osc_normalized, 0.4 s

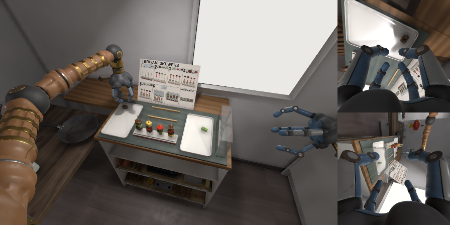R 562 -392 260, 12 94 -33, 73 14 67, 112, tips 0 -66 179, 66 0 179, 0 66 178, -66 0 178. L 830 369 144, -1 -1 -100, 50 87 -1, 46, tips 0 33 178, 33 0 178, 0 -33 178, -33 0 179. Base. Head 7 45. Camera 118 9 759, 70 9 -71, 12 -99 0

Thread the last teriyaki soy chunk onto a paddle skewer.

[0.000, 0.000, 0.000, 0.000, 0.000, 0.000, -0.15, 0.000, 0.000, 0.000, 0.000, 0.000, 0.000, 0.000, 0.000, 0.000, 0.000, 0.000, 0.000, 0.199, 0.217, -0.179, 0.004, -0.005, 0.030, 0.53, 0.000, 0.000, 0.000, 0.000, 0.000, 0.000, 0.000, 0.000, 0.000, 0.000, 0.000, 0.000, 0.000, 0.000, 0.000, 0.000, 0.000]
